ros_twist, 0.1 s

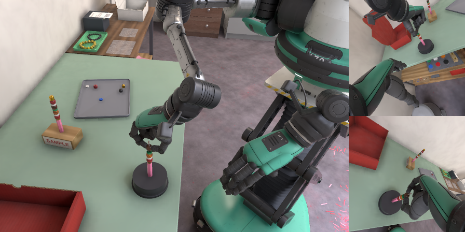R 540 -164 130, 0 0 -100, 32 -95 0, 3, tips 18 34 106, 19 59 108, 6 45 64, -10 41 58, -22 41 53. L 437 52 147, 1 -1 -100, -86 51 -1, 96, tips 15 12 123, 21 -106 124, 4 -106 125, -13 -107 122, -28 -104 102. Camera 829 191 617, -55 -54 -64, -72 69 5

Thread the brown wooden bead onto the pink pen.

right_twist: {linear: {x: -0.001, y: -0.003, z: -0.009}, angular: {x: 0.00, y: 0.00, z: 0.00}}
right_gripper: {position: 0.000}
right_thumb: {thumb_x: 0.000, thumb_y: 0.000, thumb_z: 0.000}
right_index: {index_x: 0.000, index_y: 0.000, index_z: 0.000}
right_middle: {middle_x: 0.000, middle_y: 0.000, middle_z: 0.000}
right_ring: {ring_x: 0.000, ring_y: 0.000, ring_z: 0.000}
right_little: {little_x: 0.000, little_y: 0.000, little_z: 0.000}
left_twist: {linear: {x: 0.000, y: 0.000, z: 0.000}, angular: {x: 0.00, y: 0.00, z: 0.00}}
left_gripper: {position: 0.096}
left_thumb: {thumb_x: 0.000, thumb_y: 0.000, thumb_z: 0.000}
left_index: {index_x: 0.000, index_y: 0.000, index_z: 0.000}
left_middle: {middle_x: 0.000, middle_y: 0.000, middle_z: 0.000}
left_ring: {ring_x: 0.000, ring_y: 0.000, ring_z: 0.000}
left_little: {little_x: 0.000, little_y: 0.000, little_z: 0.000}
